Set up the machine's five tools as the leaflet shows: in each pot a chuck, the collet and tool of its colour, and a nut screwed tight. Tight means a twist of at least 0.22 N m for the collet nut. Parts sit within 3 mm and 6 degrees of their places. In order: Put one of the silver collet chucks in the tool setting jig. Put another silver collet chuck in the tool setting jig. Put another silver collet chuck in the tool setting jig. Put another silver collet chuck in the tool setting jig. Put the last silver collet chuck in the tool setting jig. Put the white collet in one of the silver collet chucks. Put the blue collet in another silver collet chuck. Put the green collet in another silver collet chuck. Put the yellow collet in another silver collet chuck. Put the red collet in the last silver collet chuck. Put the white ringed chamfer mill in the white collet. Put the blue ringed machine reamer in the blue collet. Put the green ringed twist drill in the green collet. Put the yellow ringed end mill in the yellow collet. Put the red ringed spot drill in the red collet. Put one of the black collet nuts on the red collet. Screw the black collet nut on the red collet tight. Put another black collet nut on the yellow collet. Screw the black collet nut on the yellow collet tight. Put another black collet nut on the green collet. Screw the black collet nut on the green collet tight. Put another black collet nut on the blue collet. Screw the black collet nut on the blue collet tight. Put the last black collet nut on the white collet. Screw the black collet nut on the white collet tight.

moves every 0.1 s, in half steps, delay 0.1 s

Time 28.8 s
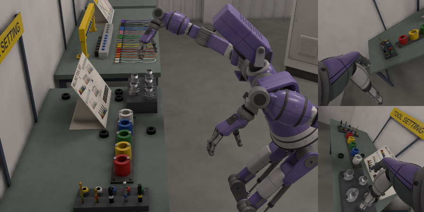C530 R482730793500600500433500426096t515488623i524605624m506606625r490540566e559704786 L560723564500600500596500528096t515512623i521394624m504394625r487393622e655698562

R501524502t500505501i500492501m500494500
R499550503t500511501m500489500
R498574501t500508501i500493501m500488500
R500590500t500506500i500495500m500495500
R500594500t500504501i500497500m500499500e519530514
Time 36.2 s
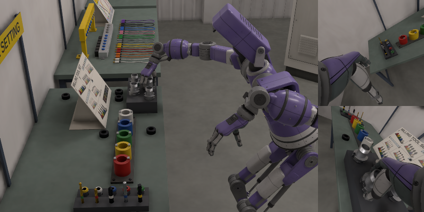C530 R482781793500600500433500426054t514512624i524581625m505581625r490540564e563724789 L561723564500600500596500528096t515512623i521394624m504394625r487393622e655698562

R500500500t505546485r500500497
hold
Ri498476495m500477493r500500497
R502498499
R502480499
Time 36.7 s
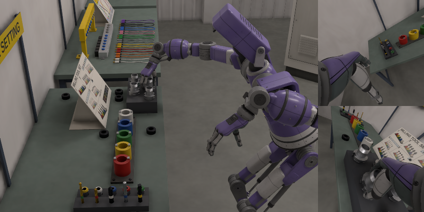C530 R482781793500600500433500426054t515512624i524581625m506581625r490540559e564724789 L560723564500600500596500528096t515512623i521394624m504394625r487393622e655698562

R499456498r500501497e506474506
R499428498
R501410497
R502402496m499476493r500501499
R497400492
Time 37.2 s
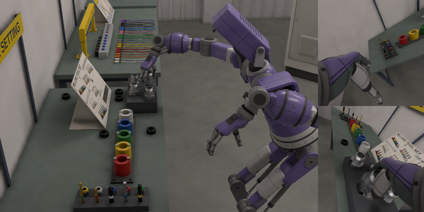C530 R482765793500600500433500426054t515512624i525581625m506581625r490542556e565718791 L560723564500600500596500528096t515512623i521394624m504394625r487393622e655698562

R492402469
R487410439
R484420415
R480440403
R477456398e482484488
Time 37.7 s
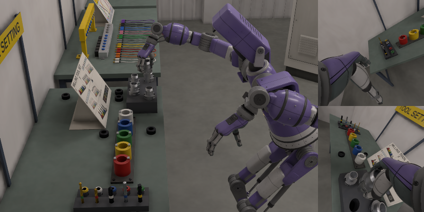C530 R478745777500600500433501426054t515512624i524581625m506581625r490542556e563712790 L560723564500600500596500528096t515512623i521394624m504394625r487393622e655698562

R476464392
R478472393
R478478388
R477484391
R476488389
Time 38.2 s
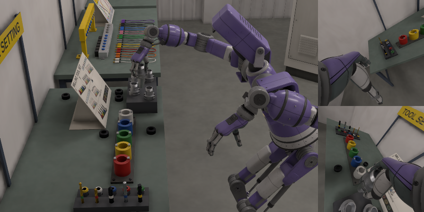C530 R472740747500600500433500426054t515512624i524582625m506581625r490542556e555711783 L560723564500600500596500528096t515512623i521394624m504394625r487393622e655698561

R477492391e460492459
R479494390e459494455
R476496389e458494449
R478504393e458494446
R477504391e459496441
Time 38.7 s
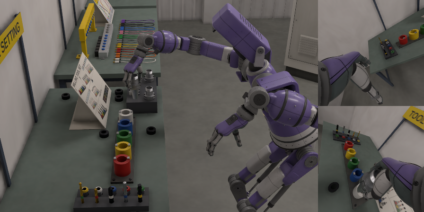C530 R465742718500600500433500426054t515512624i524582625m505581625r490542556e544710770 L560723564500600500596500528096t515512623i521394624m504394625r487393622e655698562

R478506393e461498435
R478510393e462500430
R478512393e466502425
R478518395t503546486i497475495r500501500e466502417
R477522398e476504418
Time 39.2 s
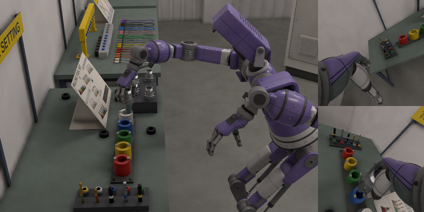C530 R459747689501600500433500426054t515512624i524582625m505581625r490542556e533711750 L560723564500600500596500528096t515512623i521394624m504394625r487393622e655698562

R482528414e480510425
R486530430e489512438
R492530458e494514461
R497524481e499512484
R501512497e502506499
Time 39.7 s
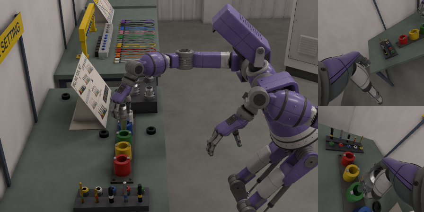C530 R456757673501600500433500426054t515512624i524581625m505581625r490543556e530714736 L560723563500600500596500528096t515512623i521394624m504394625r487393622e655698562

Re501500502
hold
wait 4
R503488501
hold
hold
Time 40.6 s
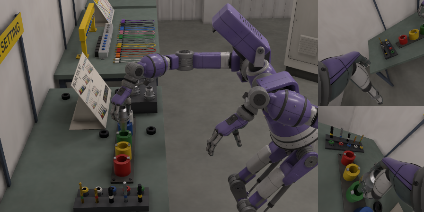C530 R456757673500600500433500426054t515512624i524581625m505581625r490543556e530715736 L560723564500600500596500528096t515512623i521394624m504394625r487393622e655698562

hold
R502494499t502546485m501477493
R502498499498500501500
R503512501
R501526502
R501540502
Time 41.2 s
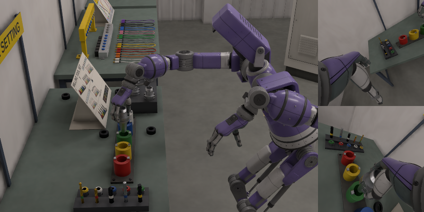C530 R456760673500600499433499426054t513512624i524581625m507581625r490543556e530717737 L560723564500600500596500528096t515512623i521394624m504394625r487393622e655698562

R502542499
R502542499t506546486
R502536499e501516497
R503524501e499510498
R503514501e500504500
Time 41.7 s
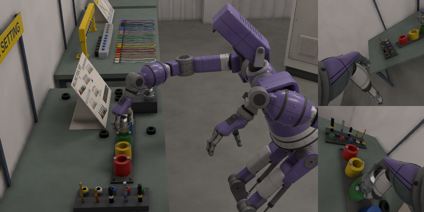C530 R456773673500600499433499426054t513512624i524581625m507581625r490543556e531723736 L560723564500600500596500528096t515512623i521394624m504394625r487393622e655698562

R500508500e501504497
R500508500e501506497
R502508499e501506497
R503506501e500504500
R501500502
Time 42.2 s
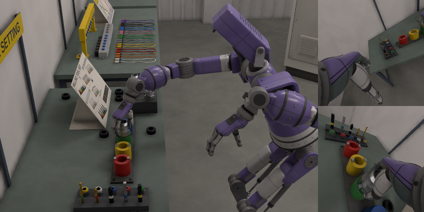C530 R456778673500600499433499426054t514512624i524581625m507581625r490543556e531725735 L560723564500600500596500528096t515512623i521394624m504394625r487393622e655698562

hold
hold
Rt506546485
R501504502t504536492i497481497m500482495
Rt501513499i499494500m500494499
R503502501t500499500i500501500m500501500
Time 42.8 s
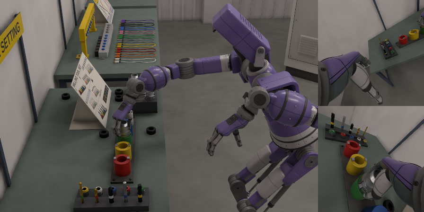C530 R456778673499600499433499426055t514512624i524582625m507582625r490543556e531725735 L561723564500600500596500528096t515512623i521394624m504394625r487393622e655698562

Rt500499500i500501500m500501500
R501500502t500499500i500502500m500501500
Rt500498500i500502500m500502500
R500494500t500495499i500505500m500505500r500499501
R500478500t501491500i499510500m500511500r500499505
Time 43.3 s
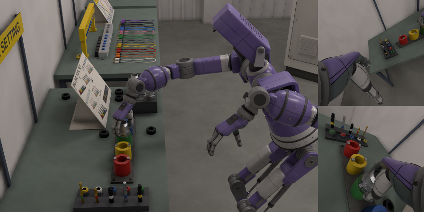C530 R456777673500600499433499426063t514508624i524586625m506586625r490543556e531725735 L560723564500600500596500528096t515512623i521394624m504394625r487393622e655698562

R500458500t501503500i499497500m500498500r500497510
R500438500t501508501i499489500m500490500
R502420499t501512500i500489500e494456506
R503412498t500501500i500501500m500500499e496450505
R507410500t500512499i500496500m500495499r500500499e500454507
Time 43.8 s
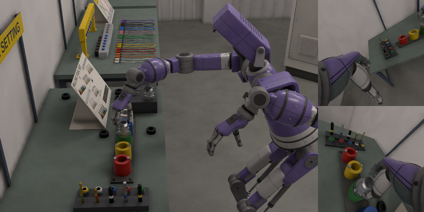C530 R456760673499600499433499426052t515513625i524581626m506581625r490540566e530716737 L561723564500600500596500528096t515512623i521394624m504394625r487393622e655698562

R514404500t499500500i500497500m500497500r500501500e499450510
R525406503t500503500
R540406503t501508499i500495499m500496499
R550414501t502524495i499489498m500490497r500500497
R558424501t500499500i500499500m500499500r500499500
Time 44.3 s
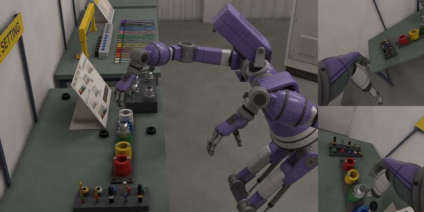C530 R465735674499600499433499426033t516525623i523573625m506574624r490541565e532704743 L560723564500600500596500528096t515512623i521394624m504394625r487393622e655698562

R556442502m500503501
R546468501i501506501
R532488501
R517498501i500501500
hold
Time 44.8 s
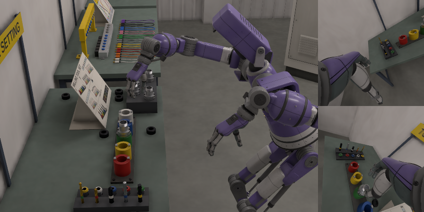C530 R475727674499600499433499426044t515517624i524577625m506577625r490540566e534701750 L560723564500600500596500528096t515512623i521394624m504394625r487393622e655698562

hold
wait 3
R499502498
hold
hold
R498500501
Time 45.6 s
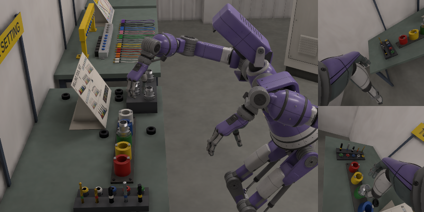C530 R475728674500600499433499426045t515517624i524577625m506577625r490540566e534701750 L560723564500600500596500528096t515512623i521394624m504394625r487393622e655698562

hold
hold
B506503505
B517508514
B529514524
B540519532
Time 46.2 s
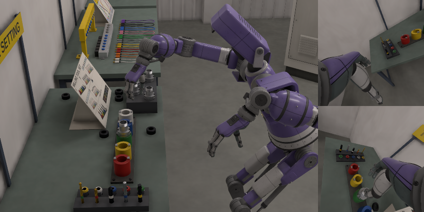C530 R470727665499600499436499424045t515517624i524577625m506577625r490540566e525701742 L560722558499600500595501532096t515512623i521394624m504394625r487393622e653698559

B548524539
B553527544
B556528547
B556528547
B553527544
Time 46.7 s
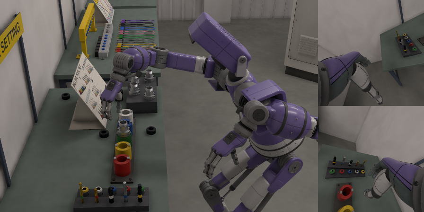C530 R448728620500600499449499414045t515517624i524577625m506577625r490540566e491701706 L554723529500600500589500547096t515512623i521394624m504394625r487393622e647698546

B549525541
B541521535
B533516527
B521510518
B509504508
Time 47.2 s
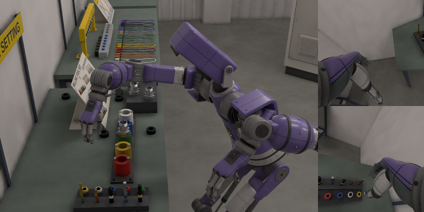C530 R437728585500600500459500409045t515517624i524577625m506577625r490540566e470701676 L553723507500600500582500557096t515512623i521394624m504394625r487393622e644698535

hold
hold
hold
hold
hold
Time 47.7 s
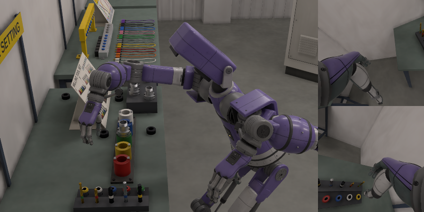C530 R438728585500600499460499409045t515517624i524577625m506577625r490540566e470701675 L554723507500600500582500557096t515512623i521394624m504394625r487393622e644698535

hold
hold
R506500520500504500500t500495500i500505500m500505500
R512500545500510500500t500490500i500511500m500510500
R518500572500516500500t500485500i500515500m500515500
R522500590500520500500t500488500i500512500m500512500
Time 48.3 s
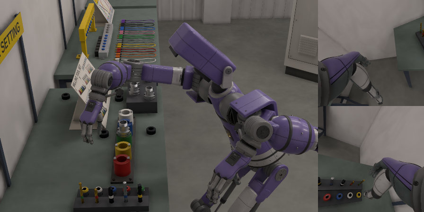C530 R439728591500600499455499411058t515510624i524584626m507584625r490540566e470702685 L554723507500600500582500557096t515512623i521394624m504394625r487393622e644698535

R526502600500524500500
R527502604502528499500t500497500
R527502604501530497500e532498594
R527502604501532497500e541498593
R526504607502534499500e544500583
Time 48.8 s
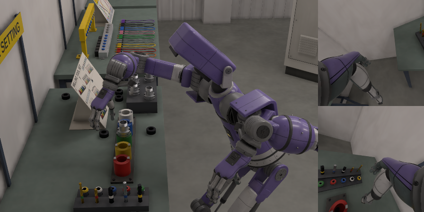C530 R446728618499600498434498425078t515500625i524593626m507593625r490540566e478702711 L554723507499600500582500557096t515512623i521394624m504394625r487393622e644698535

R526506607502536499500e550504582
R528504606502538499500
R528504606502538499500
R525504605502538499500
R526506607501540497500
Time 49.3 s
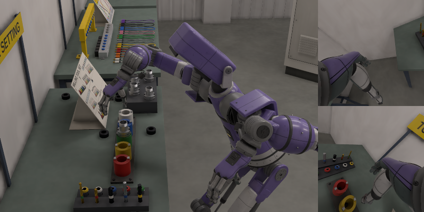C530 R453729647499600499413498451078t515500625i524593626m507593625r490540566e493705732 L554723507500600500582500557096t515512623i521394624m504394625r487393622e644698535

R526506607501542497500
R528506606502542499500
R528508606502540499500
R525508605502540499500
R525510605503542498500
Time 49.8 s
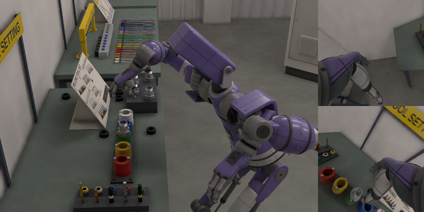C530 R460731676499600499401499487078t515500625i524593626m507593625r490540566e515709747 L554723507500600500582500557096t515512623i521394624m504394625r487393622e644698535

R527510604502542499500e579522530
R528512606502542499500e583528525
R526512607502542499500
R528514606501540497500
R528516606502540499500
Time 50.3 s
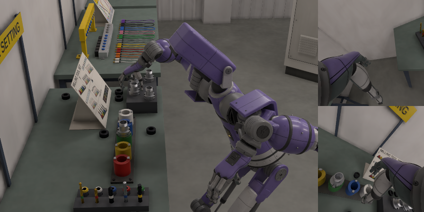C530 R467734704499600500403500526078t515500625i524593626m507593625r490540566e538715753 L554723507500600500582500557096t515512623i521394624m504394625r487393622e644698535

R526518607502538499500e579518504
R526518602500536500500e573518498
R526520602500536500500e569516496
R527522601502536499500e561512492 Le499502498
R526528602502534499500e557512489
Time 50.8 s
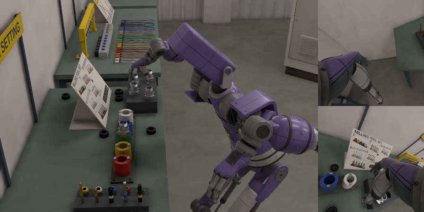C530 R474739733500600499418500558078t515500625i524593626m507593625r490540566e558719753 L554723507500600500582500557096t515512623i521394624m504394625r487393622e644699535

R525532601503532501500e555510489
R525540598503530501500e545512488
R525548594500530500500 Le501498502
R520554575500524500500
R516560561501520502500
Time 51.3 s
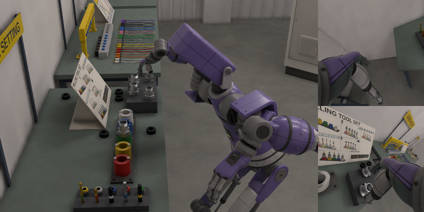C530 R481750759500600499438501579078t515500625i524593626m507593625r490540566e570722750 L554722507499600500582501557096t515512623i521394624m504394625r487393622e644698535

R509554532503512501500e515514493
R503542512502508499500e505514497
R498522501
hold
R500500500
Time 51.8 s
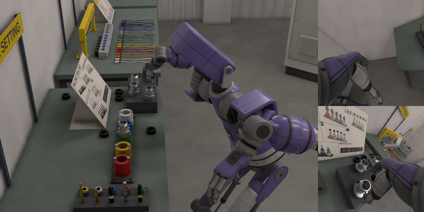C530 R482761765501600500445500584078t515500625i524593626m507593625r490540566e571725749 L554723507500600500582500557096t515512623i521394624m504394625r487393622e644698535

hold
hold
hold
R501518502t500504500i500496500m500496500
R502536503499500503500t501511500m500494500r500501499
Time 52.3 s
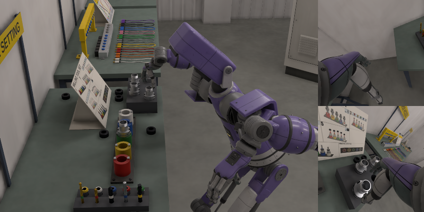C530 R483762765500600500445500584076t515501625i524593626m507593625r490540566e571725749 L554723507500600500582500557096t515512623i521394624m504394625r487393622e644698535

R504548502t500501500i500499500m500498500r500501500
R503550501500500500500t500505500i500497500m500497500e506520494
R500554500t500497500i500499500m500501500r500500501
R499552498t500501500m500497500
R500546500t500503500i500496500m500495500
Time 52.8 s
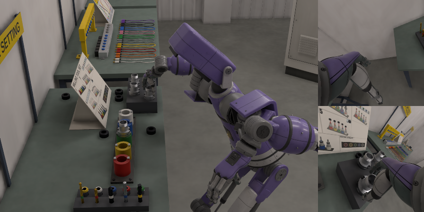C530 R483776766500600500445500584068t515506625i524589626m506589625r490541566e573729748 L554723507500600500582500557096t515512623i521394624m504394625r487393622e644698535

R500536500e498496501
R500520500i500496500m500495500
R500506500t500503500i500496500m500495500
Rt500503500i500496500m500500501
Rt500498500i500496500m500501500
Rt500507499m500496499
Rt501525496i499489499m500486497r500500497
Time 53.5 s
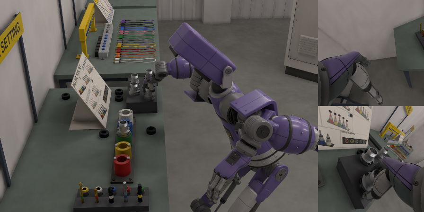C530 R483781766500600500445500584058t515510624i524583626m506583625r490541566e573728748 L554723507500600500582500557096t515512623i521394624m504394625r487393622e644698535

Rt503542490i498480497m499479495
Rt504544487i498477496m499478494r500500497
Rt504546486i498475495m499475493r500500497
Rr500500497
Ri498475495r500500497
Rr500500497
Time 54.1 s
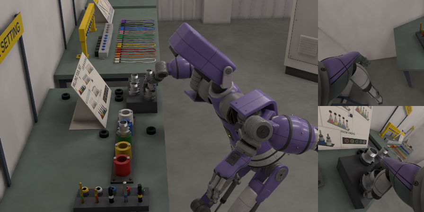C530 R483781766499600500445500584054t515512625i524582625m506581625r490541561e573728748 L554723507500600500582500557096t515512623i521394624m504394625r487393622e644698535

R500496500
R500480500r500501497
R500458500
R497432499
R499410498r500501499e499480506
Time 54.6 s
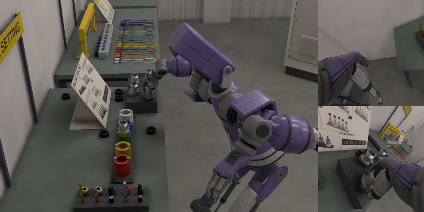C530 R483774766500600500445500584054t515512625i524581625m506581625r490542557e573726748 L553723507500600500582500557096t515512623i521394624m504394625r487393622e644698535

R500408496500496500500
R498414489500490500500
R494422468500478500500
R490426444501466502500e498488504
R488438422500456500500e497496502 Le500498500
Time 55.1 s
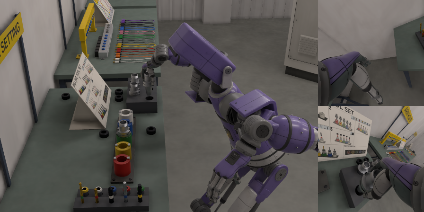C530 R482754759500600500433500574054t515512625i524581625m505581625r490542556e573721749 L553722507500600500582500557096t515512623i521394624m504394625r487393622e644698535

R486448412500450500500e492496503 Le500500500
R484460408500450500500e486494504
R483466411500450500500e483500506 Le500500500
R484472413498448501500
R486476419498448501500
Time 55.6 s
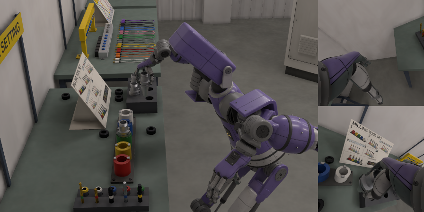C530 R478745736500600500407500536054t515512625i524581625m505581625r490542556e569720750 L553723507500600500582500557096t515512623i521394624m504394625r487393622e644698535

R486480419497448499500
R486480423497450499500e463500509
R485482422498448501500e459502510
R487484425500450500500e456500509
R489486424500448500500e450498508
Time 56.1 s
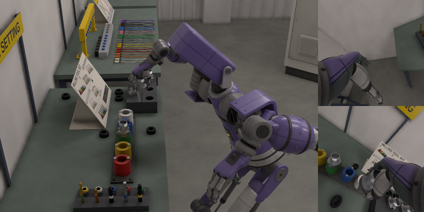C530 R474742715500600500401500489054t515512625i524581625m505581625r490542556e559720753 L553723507500600500582500557096t515512623i521394624m504394625r487393622e644698535

R487486428498450501500e447496506
R486488426498448501500e441494505
R488488427498450501500e437494502
R488488427497450499500
R489490428499450498500
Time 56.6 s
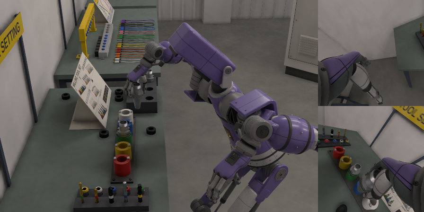C530 R471741695500600500417500444054t515512625i524581625m505581625r490542556e544718754 L553723507500600500582500557096t515512623i521394624m504394625r487393622e644698535

R487490428500450500500
R487492428498450501500
R488492427498450501500
R488494427500450500500
R487496425500450500500
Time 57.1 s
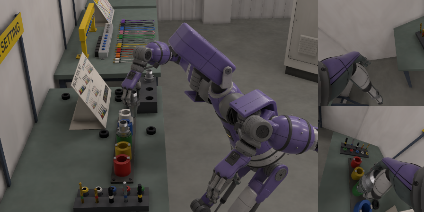C530 R468740675500600500452500412054t515512625i524581625m505581625r490542556e524713750 L553723507500600500582500557096t515512623i521394624m504394625r487393622e644698535

R486496423498448501500
R488498422498450501500
R488498419500450500500
R488500419500450500500e413482442
R485504414498450501500e414480437
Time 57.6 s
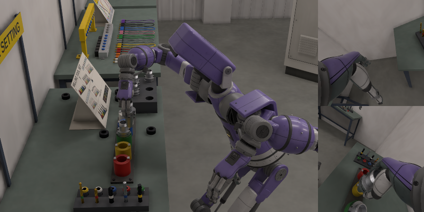C530 R464742654500600500498500400054t515512625i524581625m505581625r490542556e500708738 L553723507500600500582500557096t515512623i521394624m504394625r487393622e644698535

R485508414498452501500e419482426 Le502494503
R486512409500450500500e419488414
R486518409500452500500e423494407
R486522416498456501500e436498408
R490532433498464501500e452508422
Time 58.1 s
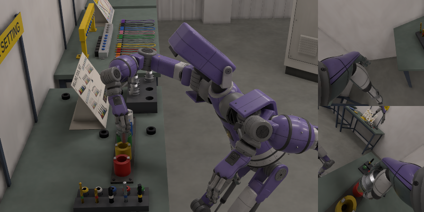C530 R460748630501600500542500409054t515512625i524581625m505581625r490542556e480706716 L553723507500600500582500557096t515512623i521394624m504394625r487393622e644697535

R493534452500474500500e469516444
R496530476500484500500e483512466
R500520493500492500500e494508487
R502506499e500504500
Re499500498
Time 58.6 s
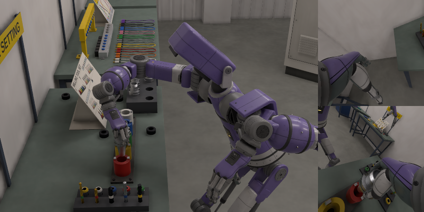C530 R459757623501600500555500416054t515512625i524581625m505581625r490542556e475710707 L553723507500600500582500557096t515512623i521394624m504394625r487393622e644698535

R500490500
hold
hold
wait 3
R503492501
R503490501
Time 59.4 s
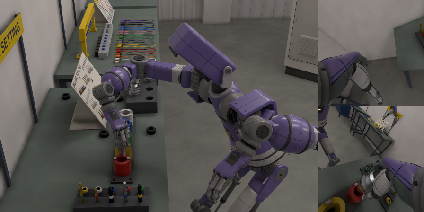C530 R459757623501600500554500416054t515512625i524581625m505581625r490542556e475710707 L553723507500600500582500557096t515512623i521394624m504394625r487393622e644697535

R503490501
hold
hold
hold
R496494498500502500500
R493498497501504502500t503546485i497475495m501477493r500501499
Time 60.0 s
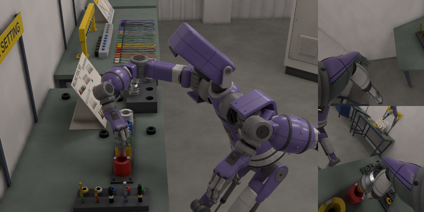C530 R459757623501600500554500416054t515512625i524581625m505581625r490542556e475710707 L553723507500600500582500557096t515512623i521394624m504394625r487393622e644697535

R496512498
R499528498
R502540499
R500544500
R501544502e501516502
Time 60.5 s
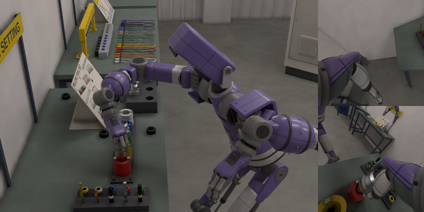C530 R458767623500600501553501415054t514512625i523581625m507581625r490543555e475714707 L553723507500600500582500557096t515512623i521394624m504394625r487393622e644697535

R503538501e501510502
R503526501e501506502
R502516499e499504498
R500510500
R500508500
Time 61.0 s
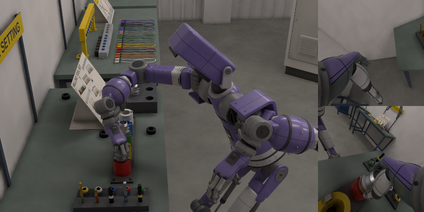C530 R458776623500600501553500415054t514512625i523581625m507581625r490543555e475717706 L553723507500600500582500557096t515512623i521394624m504394625r487393622e644698535

R500506500
R502506499
R500500500
R501498502
hold
